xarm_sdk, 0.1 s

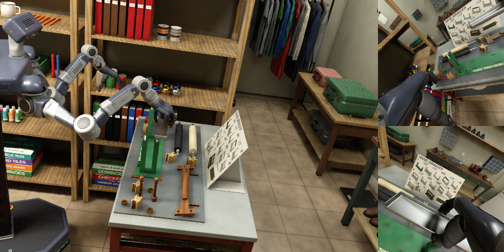R 649 -371 294, 9 19 -98, 91 -42 1, 50, tips 15 14 125, 24 80 125, 6 80 125, -11 43 56, -22 42 51. L 484 15 301, 0 0 -100, -100 0 0, 96, tips 15 12 123, 21 -106 124, 4 -106 125, -13 -107 122, -28 -104 102. Base. Camera 11 -1828 1114, 42 78 -46, 90 -40 14
right.set_servo_cartesian([648.9, -371.2, 294.2, 179.7, -12.2, 65.4])
right.set_gripper_position(447)
right.move_thumb(15.2, 14.1, 124.5)
right.move_index(23.8, 79.6, 125.2)
right.move_middle(6.4, 79.6, 125.0)
right.move_ring(-10.5, 43.0, 55.6)
right.move_little(-22.2, 41.7, 50.6)
left.set_servo_cartesian([483.9, 14.8, 300.5, 179.9, 0.2, -90.0])
left.set_gripper_position(850)
left.move_thumb(15.1, 12.0, 123.1)
left.move_index(21.1, -105.7, 124.2)
left.move_middle(4.0, -106.2, 125.3)
left.move_ring(-12.5, -106.9, 121.5)
left.move_little(-28.1, -104.4, 102.2)
base.move(0.0, 0.0, 0.0)

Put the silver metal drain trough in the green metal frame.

right.set_servo_cartesian([652.2, -309.0, 304.1, 179.9, -12.3, 65.5])
right.set_gripper_position(314)
right.move_thumb(16.2, 36.9, 120.4)
right.move_index(22.8, 66.1, 123.2)
right.move_middle(6.1, 67.1, 122.1)
right.move_ring(-10.7, 43.2, 55.6)
right.move_little(-21.9, 41.7, 50.5)
left.set_servo_cartesian([483.6, 14.7, 300.3, 179.9, 0.1, -90.0])
